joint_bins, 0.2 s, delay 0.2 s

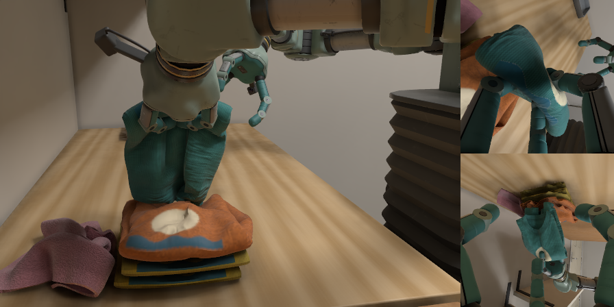R joints 81 59 -73 121 98 -64 -40, 525 -162 180, 46 55 -70, -57 79 25, 99, tips 0 -58 146, 50 29 146, -50 29 147. L joints 91 31 -91 64 -57 70 -88, 634 53 196, 4 -84 -54, 4 -54 84, 6, tips 0 15 145, 6 -5 142, -9 -4 143. Torso joints 261. Base. Camera 662 632 289, -17 -95 -24, -98 18 0

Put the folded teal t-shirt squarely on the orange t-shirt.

128 128 128 128 128 128 128 179 128 128 128 128 128 128 128 128 128 125 130 130 126 130 130 123 11 128 128 128 128 128 128 128 128 128 128 128 128 128
